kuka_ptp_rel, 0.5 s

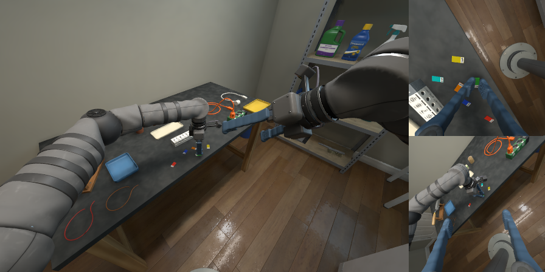R joints 82 50 -47 139 -127 104 45, 420 -93 1184, 47 49 -73, 27 -87 -41, 124. L joints 87 15 -99 69 121 -96 -2, 619 62 889, -1 0 -100, -100 -10 0, 9. Camera 104 5 1435, 76 5 -65, 6 -100 0

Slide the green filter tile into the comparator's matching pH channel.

L: PTP_REL {A1 -1.33, A2 -0.10, A3 -0.12, A4 -0.53, A5 -1.44, A6 1.17, A7 -0.28}
L: GRIP(9.4)
